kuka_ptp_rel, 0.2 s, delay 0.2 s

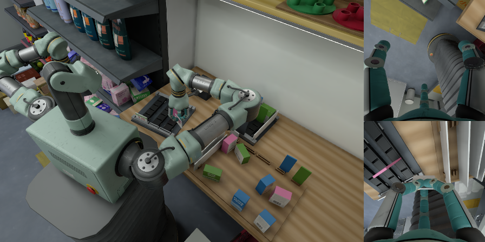R joints 99 29 -94 119 -116 105 26, 408 -94 146, 0 -1 -100, -87 -49 1, 1, tips 0 -8 146, 6 2 146, -10 5 147. L joints 110 89 -87 136 -122 134 -48, 272 401 205, 0 0 -100, 68 -74 0, 142, tips 0 82 147, 71 -41 147, -71 -41 147. Torso joints 381. Base. Camera -200 -450 929, 57 32 -75, 50 -87 1

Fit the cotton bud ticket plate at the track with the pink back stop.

R: PTP_REL {A1 -2.27, A2 -2.81, A3 -2.04, A4 -0.94, A5 -1.99, A6 -2.70, A7 -3.61}
R: GRIP(0.0)
L: PTP_REL {A1 0.03, A2 -0.10, A3 0.03, A4 0.07, A5 0.05, A6 0.03, A7 0.16}
